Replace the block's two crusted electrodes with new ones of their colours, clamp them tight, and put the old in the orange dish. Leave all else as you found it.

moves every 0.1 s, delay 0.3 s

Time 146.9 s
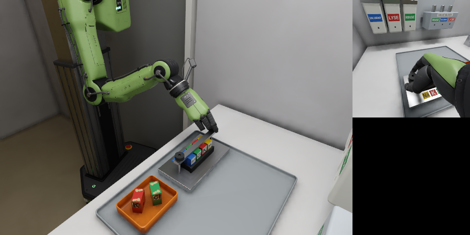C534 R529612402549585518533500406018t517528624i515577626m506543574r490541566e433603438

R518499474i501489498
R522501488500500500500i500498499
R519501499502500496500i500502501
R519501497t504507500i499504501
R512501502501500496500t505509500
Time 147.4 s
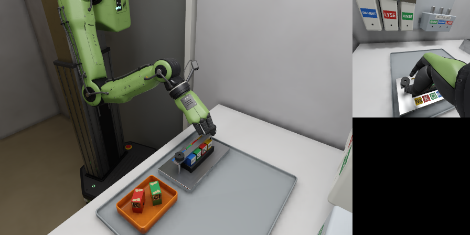C534 R530612395544588515533499405021t511518624i516565624m506543574r490541566e435600434

R496501520502499494500t504512499
R482501526t502510499
R478499513500500501500t500502500
R481499501499500504500t499498500
R480500502499500504500t498497500i500492499
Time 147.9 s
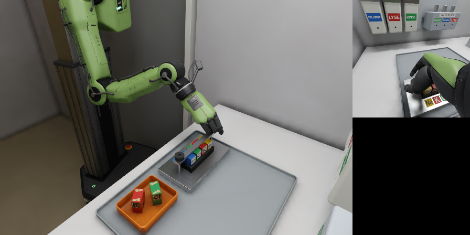C534 R533613401550584518533500406016t516526624i515569625m506543574r490541566e437601437

R487500497499500504500i501489499
R503500479497501506500t499499500i501487498
R518499474i501489498
R522501487500501499500i500498499
R519501499502500496500i500503501
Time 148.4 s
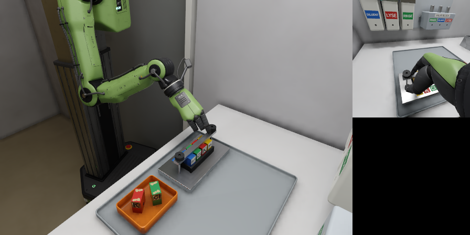C534 R524612400546587516533500406018t515525624i515571626m506543574r490541566e429603437

R519501497501500496500t505507500
R512501502501500496500t505509500
R496502520503499495500t504512499
R482501526t502510499
R478499513500500500500t500502500
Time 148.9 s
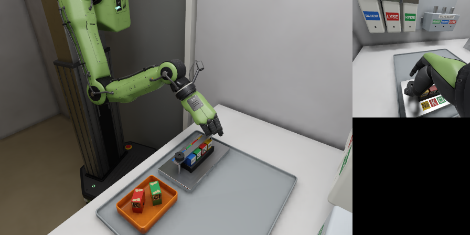C534 R534612396547587516533499406025t514516625i516569625m506543574r490541566e438600434

R481498501498500503500t499498500
R480500502499500504500i499492499
R488500496499501504500t499498500i499489498
R504500479498501506500i500487498
R518499474i501489498
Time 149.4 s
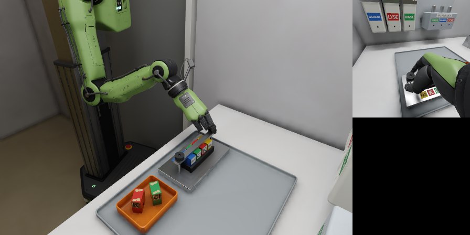C534 R526612402548586517533500406020t516526624i515578626m506543574r490541566e430603438

R521501488500500500500i500498500
R519501499501500496500i500502501
R519501496501500496500i500504501
R512501502501500496500t504509499
R495501521503499494500t503512499
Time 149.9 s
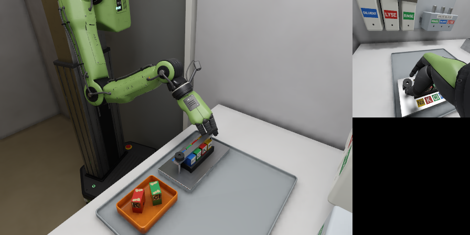C534 R531612396545588516533500406023t512517625i515567625m506543574r490541566e437600434

R482501526t502511499
R478499513500500500500t500502500
R481499501498500504500t499498500
R481500502499500504500t499496500i500492499
R488500496499501504500i500489498
